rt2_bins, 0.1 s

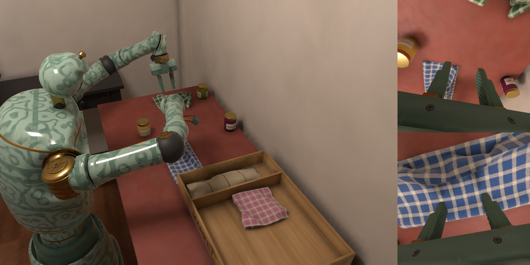R 512 -21 49, 1 -1 -100, 1 -100 1, 56. L 572 268 174, 9 -26 -96, 100 0 9, 40. Base. Camera 239 -1020 906, 28 75 -60, 93 -35 -1

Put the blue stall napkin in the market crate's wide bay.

0 127 129 122 128 128 128 125 128 128 128 128 128 128 162 128 128 128
